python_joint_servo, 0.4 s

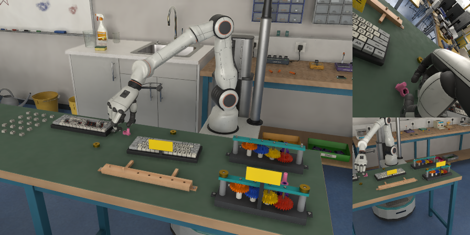R joints 56 1 120 33 35 -83, 431 -395 874, 1 -13 -99, 96 -26 5, 18, tips 24 39 154, 24 94 157, 9 62 105, -14 57 94, -31 56 84. Torso joints 361. Base. Camera 1560 249 1513, -86 -30 -41, -32 95 0
arm.servo_j([0.976, 0.013, 2.092, 0.574, 0.617, -1.455])
arm.gripper.move(0.018)
arm.move_thumb(0.024, 0.039, 0.154)
arm.move_index(0.024, 0.094, 0.157)
arm.move_middle(0.009, 0.062, 0.105)
arm.move_ring(-0.014, 0.057, 0.094)
arm.move_little(-0.031, 0.056, 0.084)
torso.move(0.361)
base.move(0.000, 0.000, 0.000)

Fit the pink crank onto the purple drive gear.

arm.servo_j([0.974, 0.015, 2.100, 0.590, 0.596, -1.465])
arm.move_thumb(0.024, 0.038, 0.154)
arm.move_little(-0.030, 0.056, 0.084)
